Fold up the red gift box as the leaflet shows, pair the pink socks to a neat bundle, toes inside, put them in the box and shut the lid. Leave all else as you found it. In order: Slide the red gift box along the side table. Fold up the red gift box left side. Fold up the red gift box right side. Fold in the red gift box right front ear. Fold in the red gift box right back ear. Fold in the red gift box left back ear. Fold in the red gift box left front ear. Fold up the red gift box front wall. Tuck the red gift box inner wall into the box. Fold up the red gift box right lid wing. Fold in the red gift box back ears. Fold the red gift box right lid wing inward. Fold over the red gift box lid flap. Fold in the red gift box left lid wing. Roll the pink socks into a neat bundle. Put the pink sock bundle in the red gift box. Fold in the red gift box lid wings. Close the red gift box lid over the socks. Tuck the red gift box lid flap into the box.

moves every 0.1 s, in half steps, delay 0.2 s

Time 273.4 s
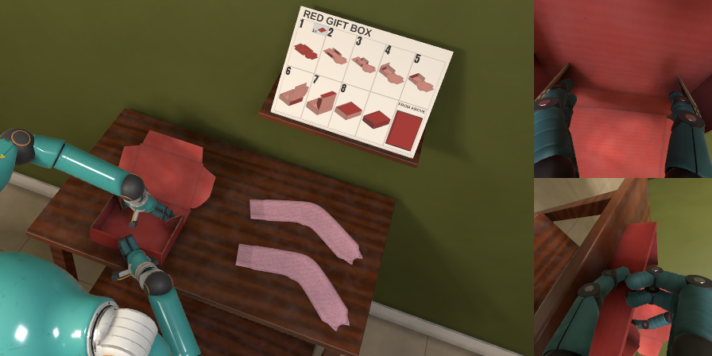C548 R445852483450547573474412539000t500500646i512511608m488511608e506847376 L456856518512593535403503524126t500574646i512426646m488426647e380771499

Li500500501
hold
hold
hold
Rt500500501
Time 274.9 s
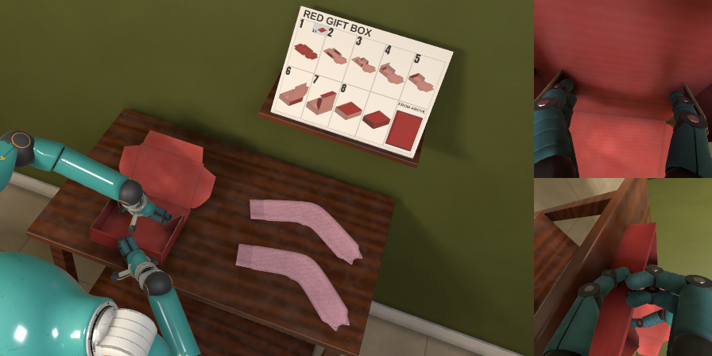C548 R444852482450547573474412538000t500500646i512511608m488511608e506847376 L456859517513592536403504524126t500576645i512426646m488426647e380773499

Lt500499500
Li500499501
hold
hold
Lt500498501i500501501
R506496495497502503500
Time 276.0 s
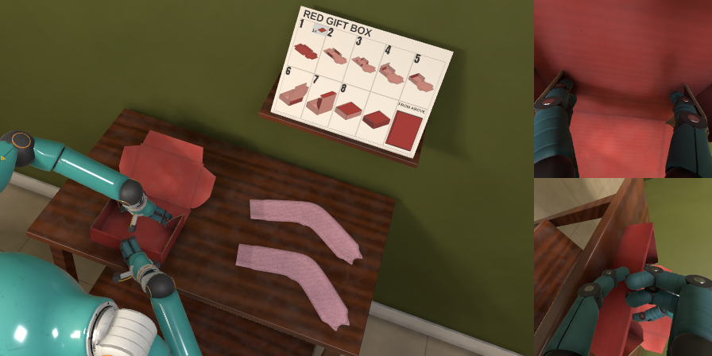C548 R447850478449547572480412543000t500500646i512511608m488511608e507846372 L456859517512592536403504524126t500576645i512424647m488426647e380773499

R562482475475510528500 Li500504501
R569484479475508526500
R572484484475508526500 Lt500496502i500505502
R569486487475508526500 L498520499i500505503
R561488493477508527500 Li500506503
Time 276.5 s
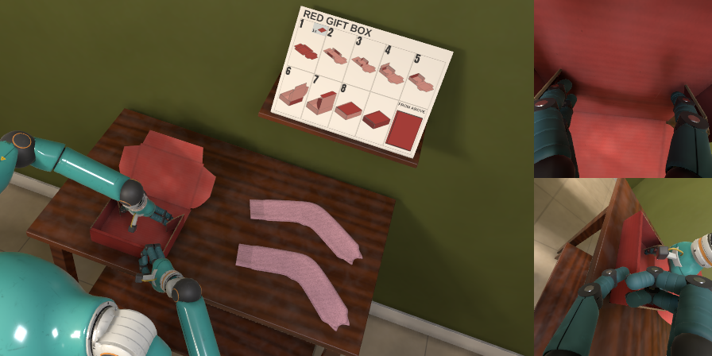C548 R461844469443550565504422563000t500500646i512511608m488511608e517837363 L456859517512592536403503524126t500576645i512424645m488426647e380773499

R551490499477510527500
R544490507475510526500 Lt500495502
R541490517475508526500 Li500507503
R541490529475508526500
R543492538475510526500
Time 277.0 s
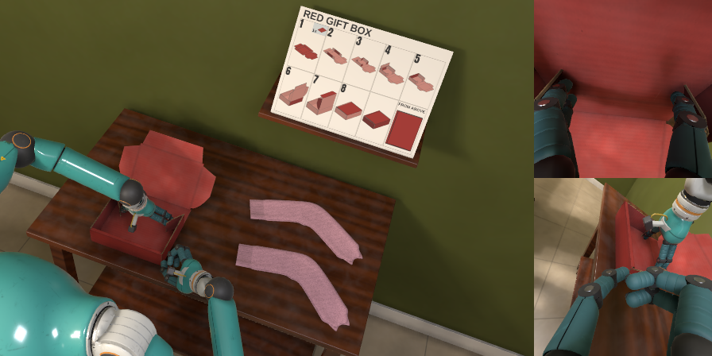C548 R476841467436548559527442577000t500500646i512511608m488511608e524829360 L456859517512592536403503524126t500576645i512424646m488426647e380773499

R543492544475510526500 Li500508503
R542494548477508527500 Lt500494502
R539496550477508527500
R537498551475510526500 Li500509504
R531500551475510526500
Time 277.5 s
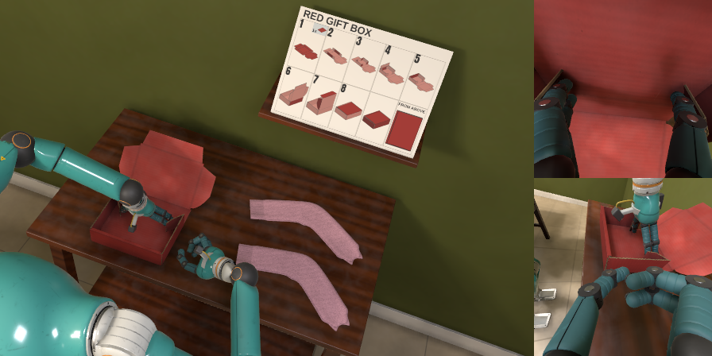C548 R487838476428544554545469584000t500500646i512511608m488511608e527828371 L456859517512592536403503524126t500576645i512424646m488426647e380773499

R527502550476508524500
R524504551476508524500 Li500510504
R522504551475510526500 Lt500493503
R520504552475510526500
R520504552476510524500 Li500511503
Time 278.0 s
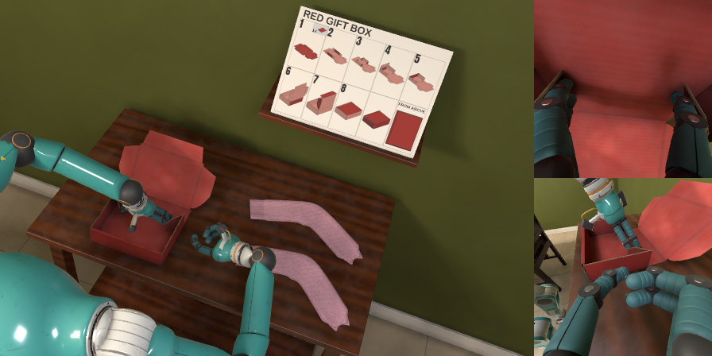C548 R495837490423538551555500583000t500500646i512511608m488511608e528827387 L456859517512592536403503524126t500576645i512424646m488426647e380773499

R517504553476510524500
R517506555475510526500
R514506557475510526500 Lt500492503i500511504
R510508557476510524500 Li500512504
R507508559476508524500
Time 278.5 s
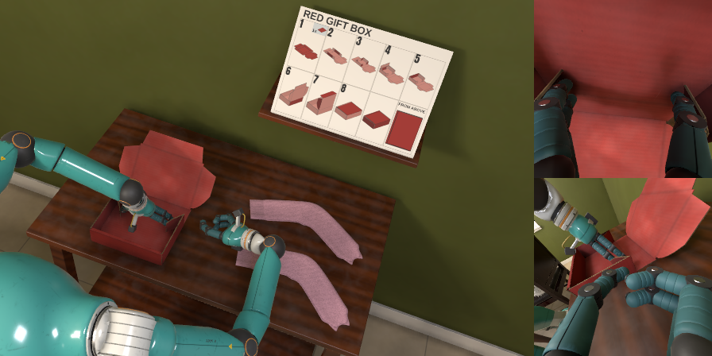C548 R500838503419529550558533575000t500500646i512511608m488511608e526826402 L456859517512592536403503524126t500576645i512425646m488426647e380773499

R507510561476508524500
R504508556478508523500 Lt500491503i500513504
R501508544484508518500
R502506528491506510500
R502504513495502503500 Li500514505
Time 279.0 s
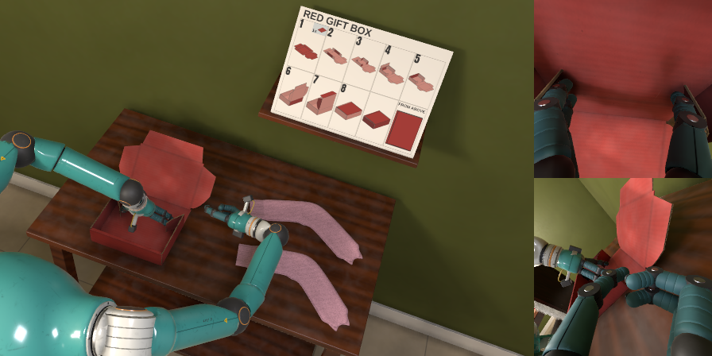C548 R502839518416520551552561561000t500500646i512511608m488511608e520821421 L456859517512592536403503524126t500576645i512424646m488426647e380773499

hold
Lt500490503i500515505
hold
Li500515505
Li500516506
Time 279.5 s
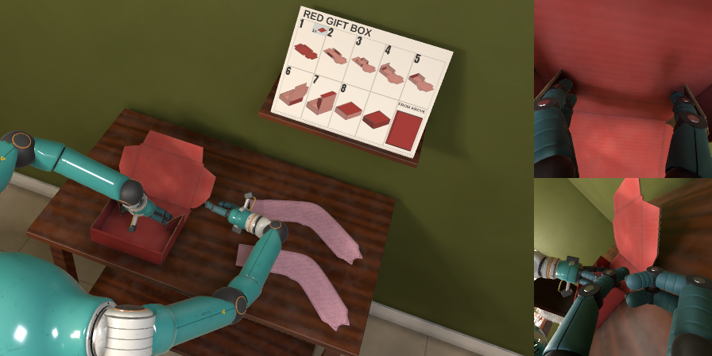C548 R502839522417519552550565557000t500500646i512511608m488511608e518819425 L456859517512592536403503524126t500576645i512424646m488426647e380773499

R503502503
Lt500489504
Li500517505
Li500517505
hold
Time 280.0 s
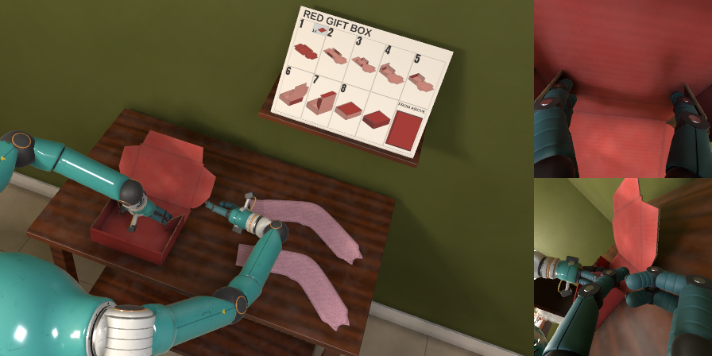C548 R503839522417519552550565557000t500500646i512511608m488511608e518819425 L456859517512592536403504524126t500576645i512425646m488426647e380773499

Li500517505
Rt500499500i500500501m500501501 Lt500489504
Rt500489504i500503512m500504512 Li500518505
Rt500468507i500520531m500520531
Rt500444504i500546538m500546538
Rt500445499i500556526m500556526
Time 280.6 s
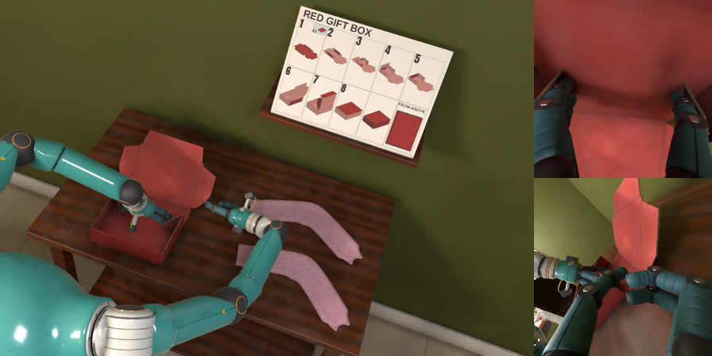C548 R503839522417519552550565557001t500495648i512513615m488513615e518819425 L456859517512592536403503524126t500576645i512425646m488426647e380773499

Rt500456494i500541510m500541510 Li500518505
Rt500473493
Ri500509498m500509498 L496522499t500488505i500519506
hold
Rm500504499
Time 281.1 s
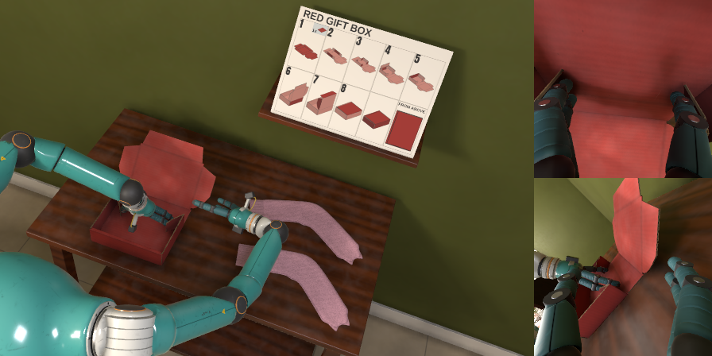C548 R503839522417519552550565557124t500428647i512570648m488569648e518819425 L456859517512592536403503524126t500576645i512425646m488426647e380773499

hold
R499504504 Li500520506
R483508514
R467512526 Lt500489503
R459514532
R457514531 Lt500490503
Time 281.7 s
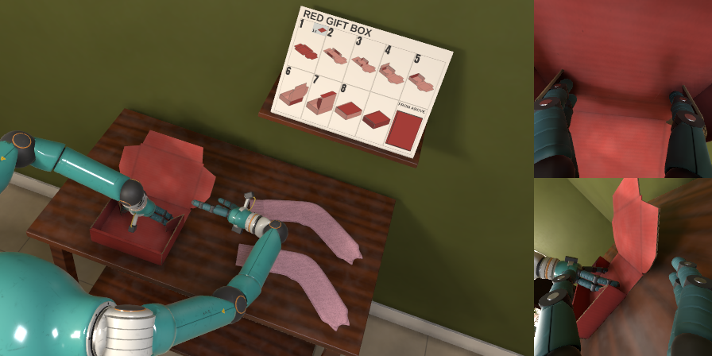C548 R501840523417519552550565557126t500425645i512574647m488574646e518819426 L456858517512592536403503524126t500575646i512425646m488426647e380773499

R456512522 Li500521506
R456510514
R456510508
R458506506499498502500
R467506498 Lt500490503
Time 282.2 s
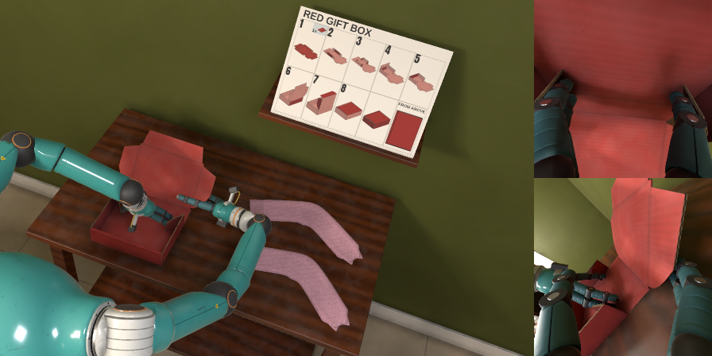C548 R490843529417519552550565557126t500425645i512574647m488574646e512821430 L456858517512592536403503524126t500575646i512425646m488426647e380773499

R475504492500496500500 Li500521506
R481502488i500498501
R481502486 Lt500491503i500522505
R484502485500496500500 L496522499
R489502486 Li500521505
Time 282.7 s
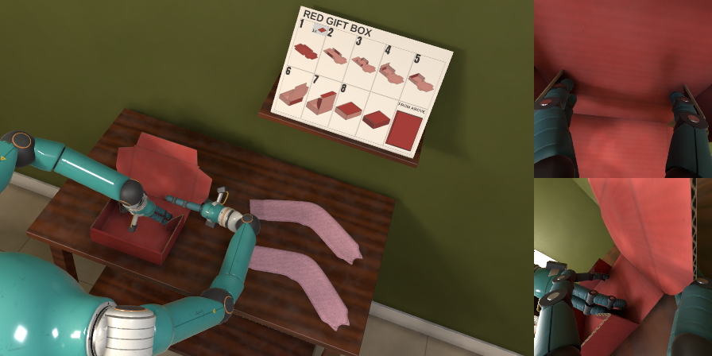C548 R481844527416519550549566557126t500425645i512576646m488574646e511827425 L456858517513592536403504524126t500575645i512426647m488426647e380773499

R491500487499496502500i500497502
R492500485
R494498486499496502500i500496502 Li500519505
R493498488m500497501
R491498487
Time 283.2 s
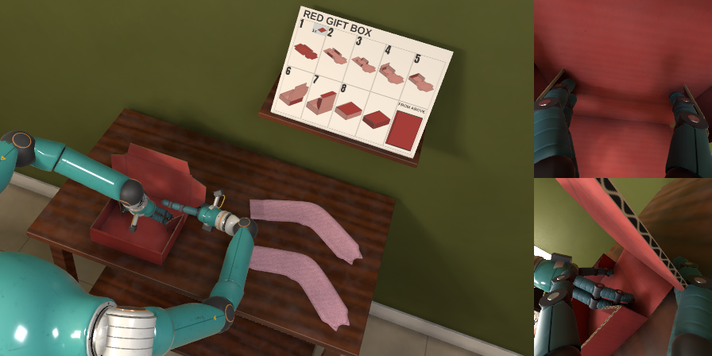C548 R480844524415519549548565558126t500425645i512576646m488576646e512828423 L457858517513592536403504524126t500575645i512428647m488426647e380773499

R491498487498496501500i500496501m500494503 Li500518506
R491496487m500491504 Lt500491504
R493492489m500489505e510500486 L494522500
R493490489m500487505 Li500517505
R494490492m500486506 Lt500492503
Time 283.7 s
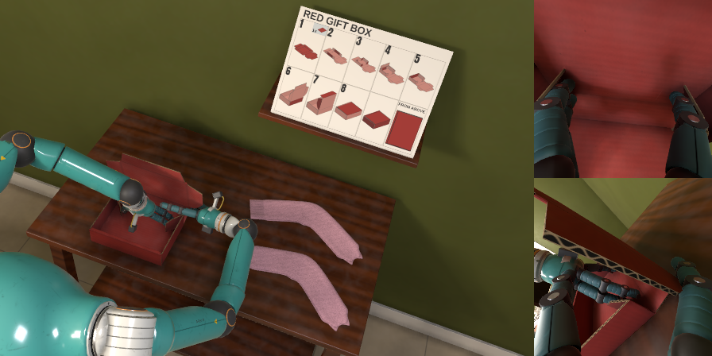C548 R479843521414519547547565560126t500425645i512572647m488581643e513829420 L456858516513592536403504525126t500575646i512427647m488426647e380773499

R494490492i500500501m500485506
R494490492i500501500m500485506 L496522501t500493502i500516504
R494490492m500485506
R492490491m500485505 Lt500494502
Ri500501499 Li500515504
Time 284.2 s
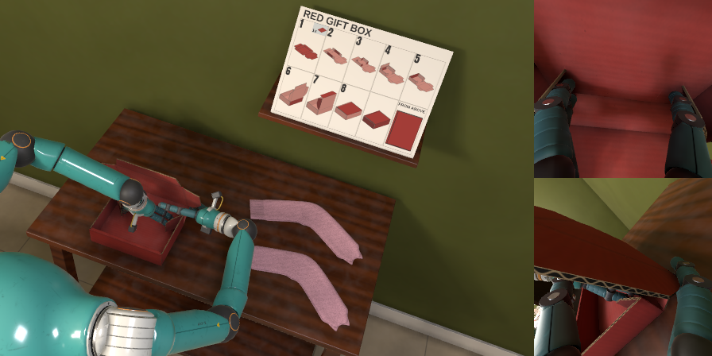C548 R478840518414520547547565559126t500425645i512573648m488577645e515829417 L456858516513592536403504525126t500574646i512427647m488426647e380773499

Rm500486505
Lt500494502
Ri500501500 Li500514504
hold
R494496498499500502500 Li500513504
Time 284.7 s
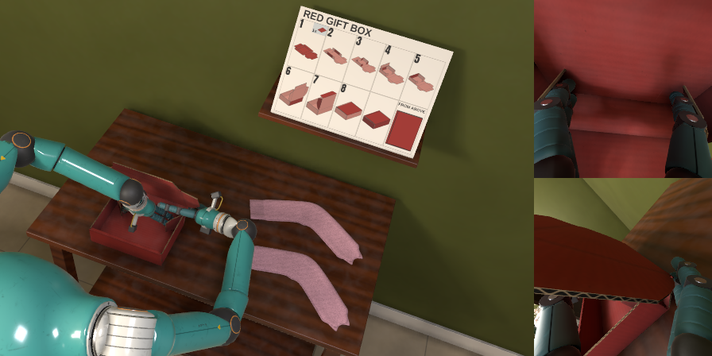C548 R478839517414520547547565559126t500425646i512573647m488573647e516829416 L456858516513592536403504525126t500575646i512428647m488426647e380773499

R493494496499502502500 Lt500495502
R492492493499504502500
R492492493499504502500m500490503 Li500512504
R494492494501504502500
R494492492501504502500
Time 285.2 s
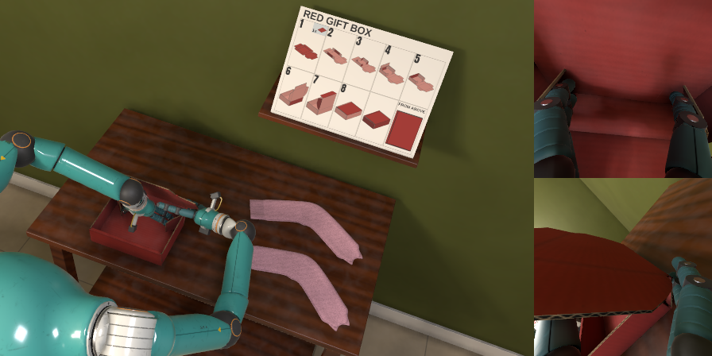C548 R477837516415520549549565558126t500425646i512574647m488573647e516830413 L456858516513592536403504525126t500575646i512428647m488426647e380773499

R494492492m500491503
R494492492499502502500 Li500511504
R495492494499504502500 Li500511503
R495494494m500492503 Lt500496501
R497494495 Li500510503
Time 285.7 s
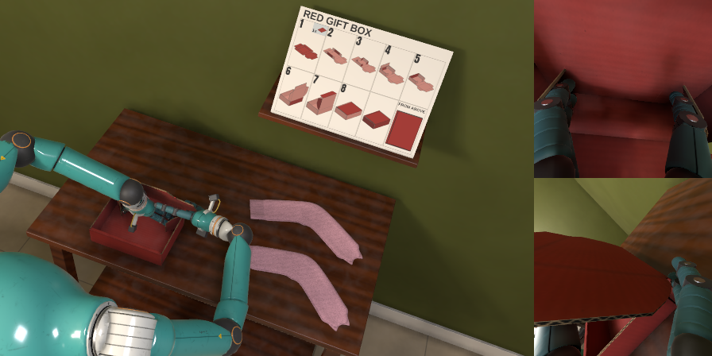C548 R476836514417519552550565556126t500425646i512574647m488573647e517832409 L456858516513592536403504525126t500575646i512427647m488426647e380773499

R497496495500502500500
R497496495 Lt500497502
R497498495 Lt500496502
R499498496m500492503 Li500510503
Li500509503
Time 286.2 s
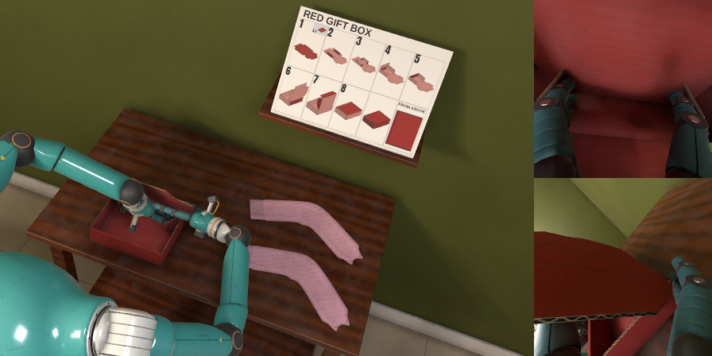C548 R476835513418519554552565555126t500425646i512574647m488573647e518832407 L456858517513592536403504525126t500575645i512427647m488426647e380773499

R501498498
hold
Lt500497501
Li500508503
hold
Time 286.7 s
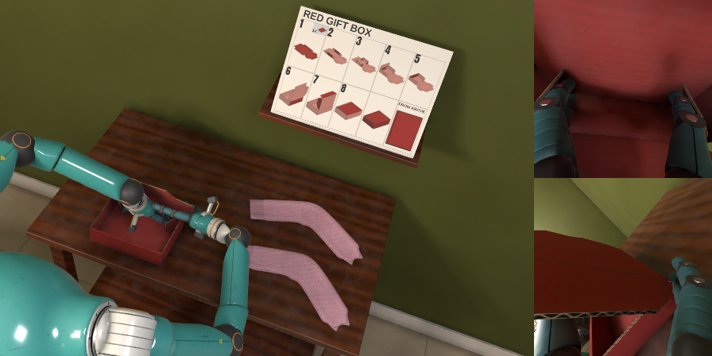C548 R476835512418519554552565556126t500425646i512574647m488574647e518833406 L456858516513592536403504525126t500575646i512427647m488426647e380773499

hold
Rm500492502
Lt500498501i500507503
hold
Rm500493502
hold
Rm500494503 Li500506502
hold
R500500500 Lt500499500
Rm500494502
hold
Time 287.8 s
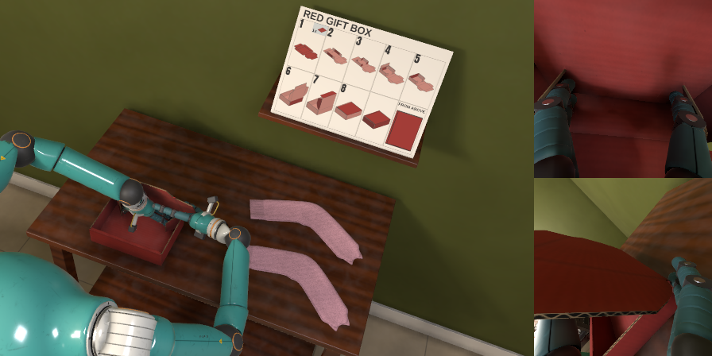C548 R476835512418519554552565556126t500425646i512574647m488574647e518833406 L456858516513592536403504525126t500574646i512427647m488426647e380773499

Li500505501
hold
R503504505499496502500
R507510511504492501500
R513514519509488498500 Li500504502
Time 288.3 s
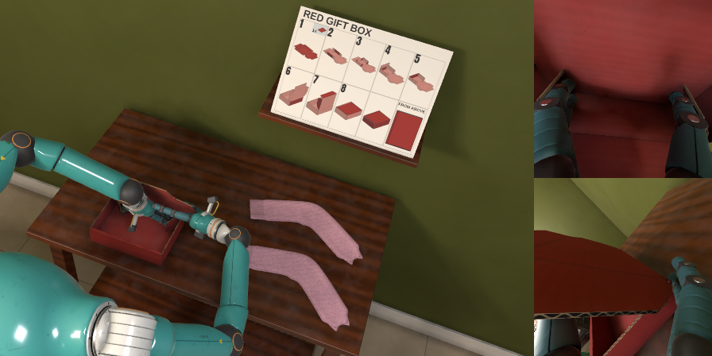C548 R476835512418519554552565556126t500425646i512574647m488573647e518832407 L456858517513592536403504525126t500575645i512427647m488426647e380773499

R516518524511486497500 Lt500498501
R520516523514486496500m500498501
R523512520516486494500
R523504513519488493500m500501500
R522498504521490494500m500502499
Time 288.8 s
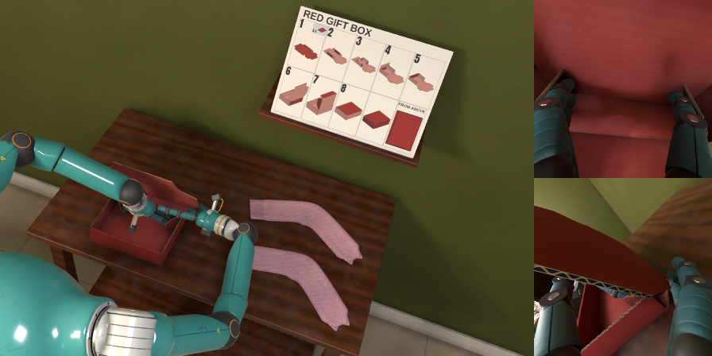C548 R480838516412516546546557568126t500425646i512574647m488570648e514829418 L456858517512592536403503525126t500574646i512426647m488426647e380773499

R523494501521490494500m500504499 Li500504502
R523490501521490494500m500503499
R521488498523492492500
R520490496523492492500m500501499
R518490495523492492500
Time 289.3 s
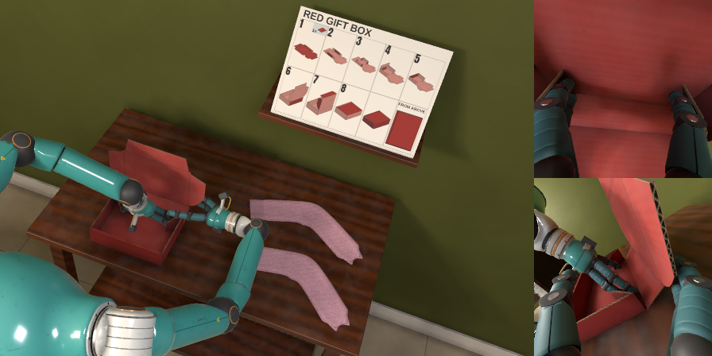C548 R485837517409513540542542581126t500425646i512574647m488573647e514826422 L456858517512592536403503525126t500574646i512426647m488426647e380773499

R514488496523494494500
R512490493523494494500
R511490491523494494500
R509490490523494494500 Li500503501
R507492490523494494500
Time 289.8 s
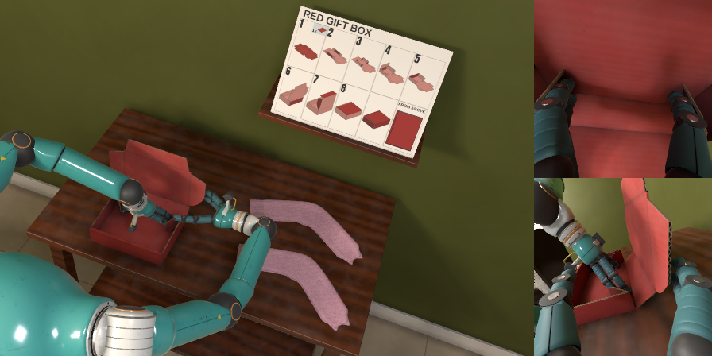C548 R489833514407510536538518591126t500425646i512574647m488574646e516824424 L456858517513592536403504525126t500574646i512426647m488426647e380773499

R505492491518496495500
R504494493514498496500
hold
R500500500 Li500503501
hold
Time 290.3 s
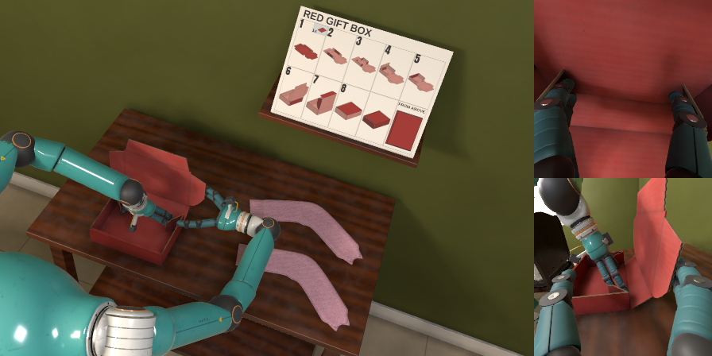C548 R491830512407509535535501594126t500425646i512574647m488574646e516824422 L456858517512592536403503525126t500574646i512426647m488426647e380773499

Lt500499500
hold
hold
hold
R499502502 Lt500499501
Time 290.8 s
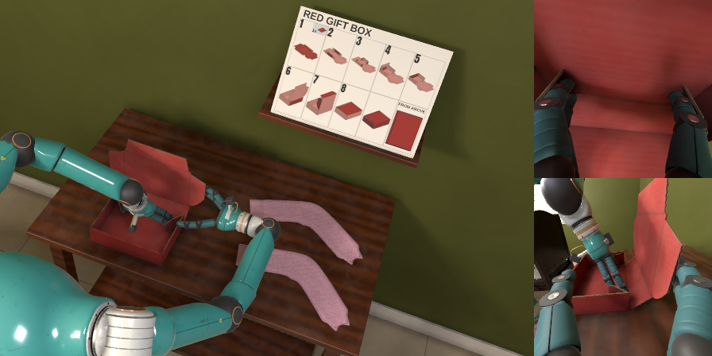C548 R490830511407509535535500594126t500425646i512574647m488574646e516824422 L456858517512592536403503525126t500574646i512426647m488426647e380773499

hold
Lt500498501
hold
hold
R496502486506500502500
R490500470510498501500 Li500503501
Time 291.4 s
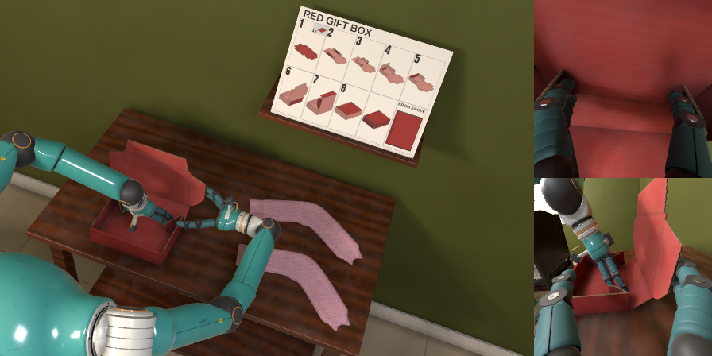C548 R490830511407509535535500594126t500425646i512574647m488574646e516824422 L456858517512592536403503525126t500574646i512426647m488426647e380773499

R488500463513498500500
R490500464513500500500e506524454
R491506466510500501500
R492510470510500501500
R491510474511498499500m500499501
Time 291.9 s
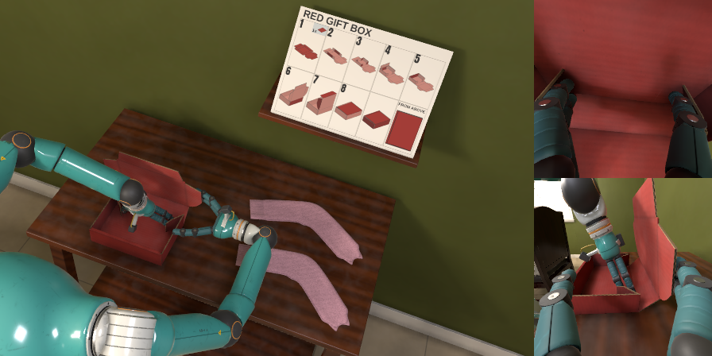C548 R488830504406506535534492594126t500425646i512574647m488574646e517830413 L456858517512592536403503525126t500574646i512426646m488426647e380773499

R493510475511498499500
R494510477
R495510482501500502500
R496510486501500502500 Li500502502
R494510486501500502500m500497501
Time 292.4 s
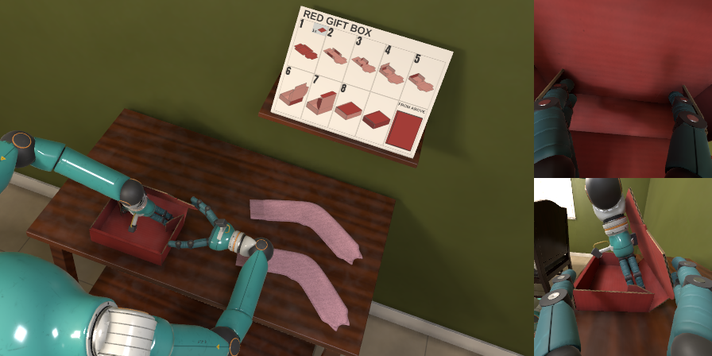C548 R486832496406503535534483593126t500425646i512574647m488575646e516835405 L456858517512592536403503525126t500574646i512426646m488426647e380773499

R493510488
R493512489499500502500m500494502 Li500503501
R493514489499500504500m500492503
R491514489499500504500m500489504
R490512493m500488505
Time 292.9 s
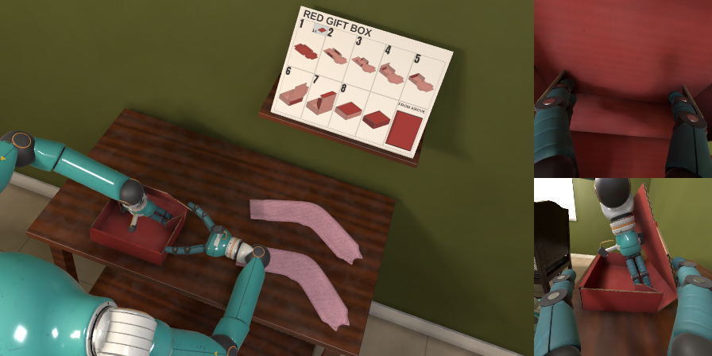C548 R484834493406501535534482592126t500425645i512574647m488580644e515837401 L456858517512592536403503525126t500574646i512426647m488426647e380773499

R489512495m500486506 Li500503501
R487512496m500485506
R484510497m500483506
R485508500496498501500i500499500m500483506
R486504504m500482506
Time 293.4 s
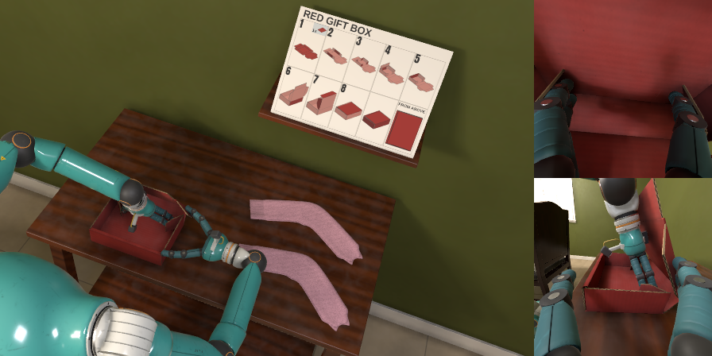C548 R482836491407499536535482592126t500425645i512575647m488580644e513839398 L456858517512592536403503525126t500574646i512426647m488426647e380773499

R486502506494496500500m500483506
R486500506493496502500m500484506 Li500503501
R488500507m500485505
R487500509496496501500
R484498510496496501500
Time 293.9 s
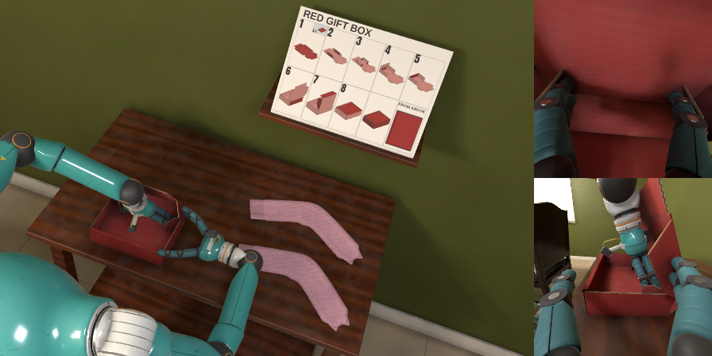C548 R479836491407500536536485592126t500425646i512573647m488573647e512840398 L456858517512592536403503525126t500574646i512426647m488426647e380773499

R484498510m500489504 L496520499
R484498512498496501500m500490503 Li500503501
R482496511496494501500
R482496511m500492503
R481496513498494501500m500493503
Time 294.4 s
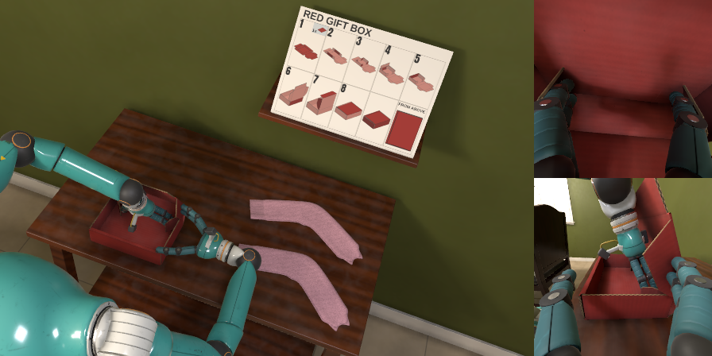C548 R478835493407500538537487592126t500425646i512573647m488570648e512840399 L456858517512592536403504524126t500575646i512426647m488426647e380773499

R483496509 Lt500496502
Rm500492503
R486500504499492502500 Li500500501
Rm500491503
Rm500492503 Li500499500
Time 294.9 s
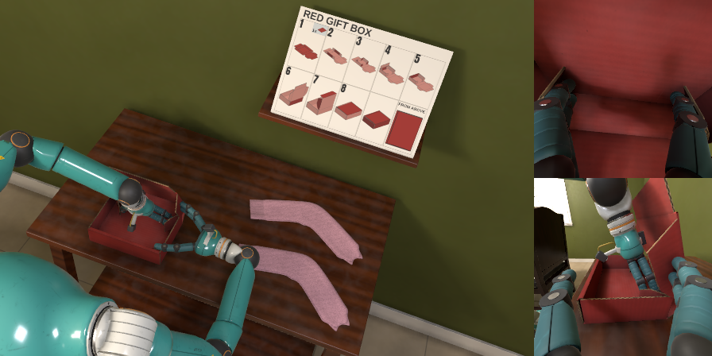C548 R477834494408500538538490592126t500425646i512574646m488573647e512840400 L456858517513592536403504524126t500576645i512428647m488426647e379773500

hold
hold
hold
hold
L501520496
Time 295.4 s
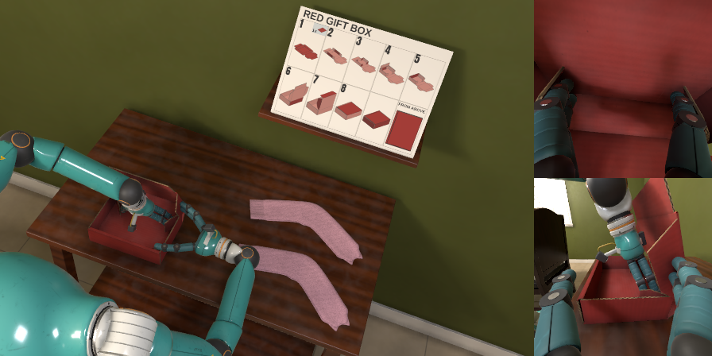C548 R477834494407500538538490592126t500425646i512574646m488574647e512840400 L456859517513592536403504524126t500576645i512425646m488426647e380773499

Rm500492503
R490500505500492500500
R494498506500488500500 Li500503501
R498496508500488500500
R502496509500488500500m500492502
R501496511500490500500 Li500504502
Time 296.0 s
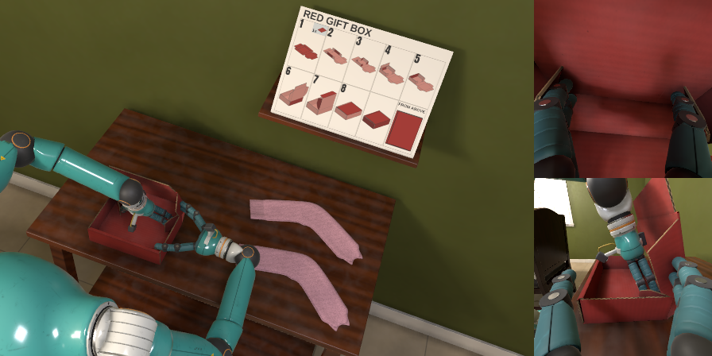C548 R478834495407500536536490593126t500425646i512574646m488574647e512839402 L456859517512592536403504524126t500576645i512425646m488426647e380773499

R497496511500492500500
R491498510m500496501
R488500507
R488502507m500497501 Lt500494502
R486500504m500497502 Li500505502
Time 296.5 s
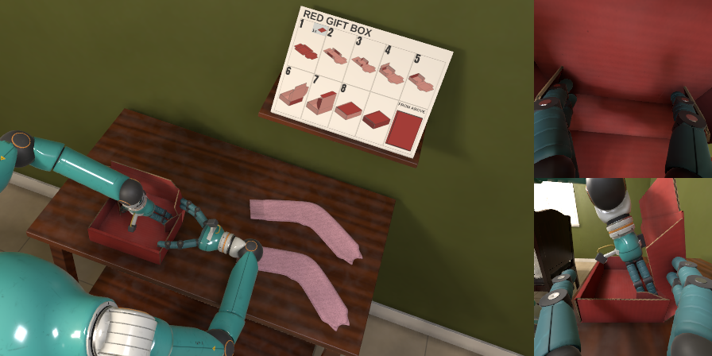C548 R478833496405500533532490594126t500425646i512574646m488571647e513837405 L456859517513592536403504524126t500576645i512425646m488426647e380773499

R486500504m500497502
R486500506m500497502
R485502508
R485502508i500496502
R486500506i500494503 Lt500493502i500506502
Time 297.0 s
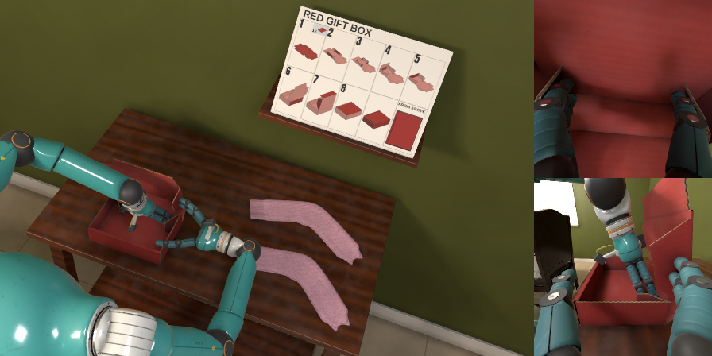C548 R477833497406500533533490594126t500425646i512577645m488574647e512838405 L456859517513592536403504524126t500577645i512425646m488426647e380773499

Ri500493503m500494502
Ri500491504 L499520496
Ri500490504m500493502 Lt500492503
Ri500489504
Ri500488504 Lt500492504
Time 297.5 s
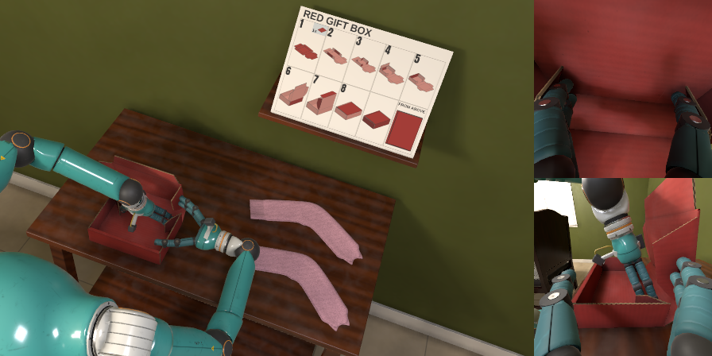C548 R476833498406499534534490594126t500425645i512579645m488575646e512838405 L456859517513592536403504524126t500577644i512425646m488426647e380773499

Ri500488505 Lt500491504i500507503
R493502502i500488505m500495502
R501500502i500487505m500496502
R509500505 Lt500491503
R515498507i500489504m500499501 Li500508503
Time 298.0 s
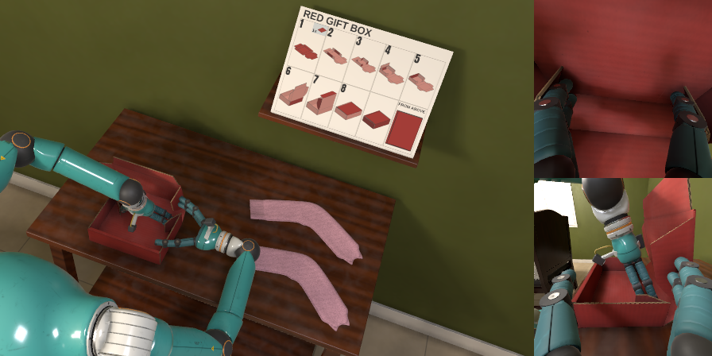C548 R477833497406499534534490594126t500425646i512576646m488571647e511838405 L456859517512592536403504524126t500576645i512425646m488426647e380773499

R519496506499496498500m500501500
R523494507497500497500i500496501m500503499
R526494510495502496500i500498500m500503499 Li500509503
R528492511495502496500i500501499m500503498
R529488507494504494500i500505499m500503499 Li500510504
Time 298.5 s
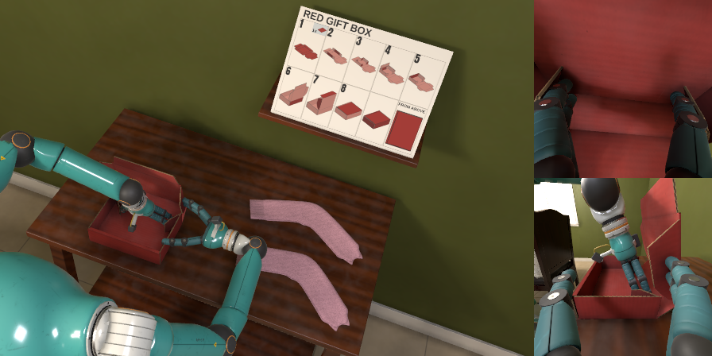C548 R482832498406501533533491594126t500425646i512566650m488570648e514835408 L456859517512592536403503524126t500576645i512424646m488426647e380773499

R531482501494508492500i500507498m500502499
R525484499497508491500i500507498
R513492500i500504498 Li500511504
R504500501
hold
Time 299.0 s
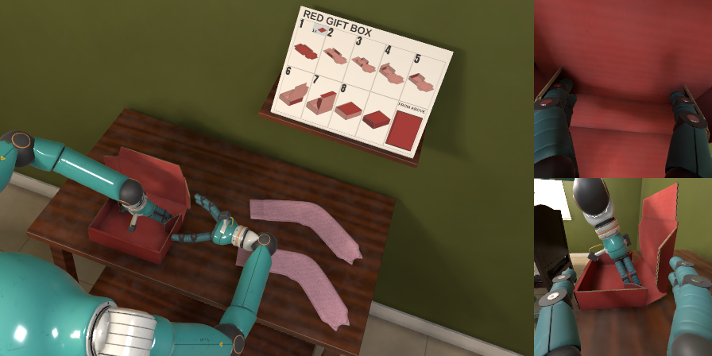C548 R489828499408509538537493593126t500425646i512572648m488574647e518832406 L456859517512592536403503524126t500575645i512425646m488426647e380773499

hold
R501496502t500509500i500492500m500492500 Li500511504
R503492505499500498500t500512500i500488500m500488500 Li500512504
R506484508499500496500t500511500i500489500
R507480511500500494500t500509499i500490499m500490499
R507478511500500494500t500507500i500489500m500490500
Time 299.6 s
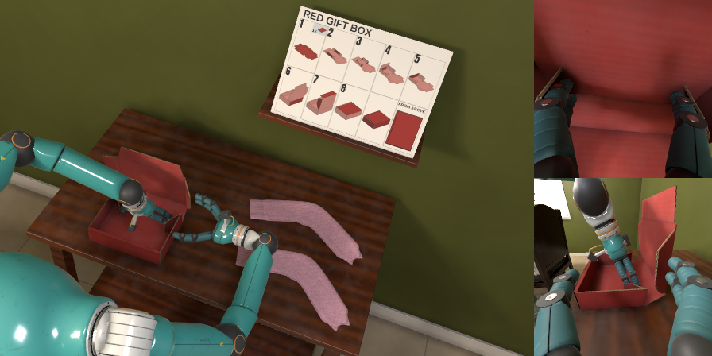C548 R489827499408510538537492593113t500434646i512564647m488564647e520830407 L456859517512592536403503524126t500575645i512425646m488426647e380773499

R505480510500500494500t500506500i500489500m500489500e515480507
R505480510502500494500t500506500i500488500m500488500 Lt500491504i500513504
R507478511502500492500t500507500i500489500m500489500
R505478510500500492500t500507500i500489500m500489500
R505476512500500494500t500508500i500488500m500488500 Li500513503
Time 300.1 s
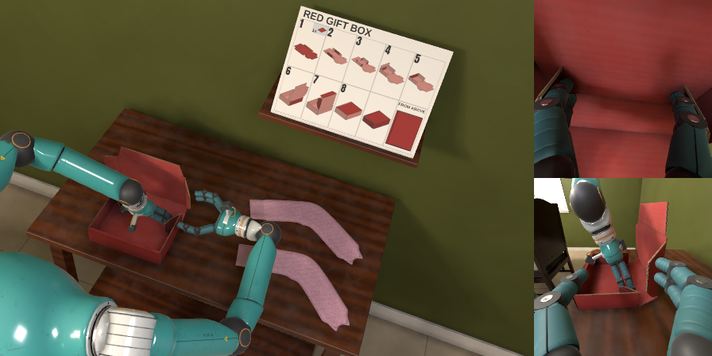C548 R490822501409515538537490593090t500443646i512550647m488551647e522826409 L456858517512592536403504524126t500576645i512425647m488426647e380773499

R507480512500500494500t500508500i500488500m500488500 Lt500491503
R507480512500500494500t500509500i500488500m500488500
R505478510500500492500t500509500i500488500m500488500 Li500513504
R505478510500500492500t500509500i500488500m500488500
R505478512500500494500t500512500i500487500m500487500 Li500513505
